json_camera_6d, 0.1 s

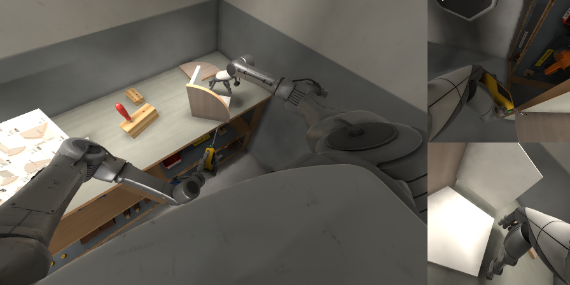R 42 -322 904, 1 36 93, -94 -32 14, 104, tips 9 -10 133, 25 112 135, 6 112 136, -11 113 132. L -19 65 725, 22 -84 49, -44 -54 -72, 35, tips 14 -25 134, 29 -75 136, 9 -78 135, -11 -66 130. Base. Head -24 61. Camera 685, 0 -48 -87
{"right": {"position": [0.042, -0.322, 0.904], "rotation": [-0.347, 0.877, -0.331, -0.938, -0.320, 0.136], "gripper": 0.104, "thumb": [0.009, -0.010, 0.133], "index": [0.025, 0.112, 0.135], "middle": [0.006, 0.112, 0.136], "ring": [-0.011, 0.113, 0.132]}, "left": {"position": [-0.019, 0.065, 0.725], "rotation": [-0.870, 0.057, 0.489, -0.439, -0.539, -0.719], "gripper": 0.035, "thumb": [0.014, -0.025, 0.134], "index": [0.029, -0.075, 0.136], "middle": [0.009, -0.078, 0.135], "ring": [-0.011, -0.066, 0.130]}, "base": [0.000, 0.000, 0.000], "head": [-0.421, 1.060]}

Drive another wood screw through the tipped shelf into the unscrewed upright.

{"right": {"position": [0.041, -0.320, 0.907], "rotation": [-0.347, 0.878, -0.330, -0.938, -0.320, 0.136], "gripper": 0.104, "thumb": [0.008, -0.010, 0.133], "index": [0.025, 0.112, 0.135], "middle": [0.006, 0.112, 0.135], "ring": [-0.011, 0.113, 0.132]}, "left": {"position": [-0.019, 0.067, 0.736], "rotation": [-0.870, 0.059, 0.489, -0.439, -0.545, -0.714], "gripper": 0.020, "thumb": [0.029, -0.074, 0.110], "index": [0.021, -0.041, 0.122], "middle": [0.007, -0.059, 0.127], "ring": [-0.011, -0.066, 0.130]}, "base": [0.000, 0.000, 0.000], "head": [-0.419, 1.059]}
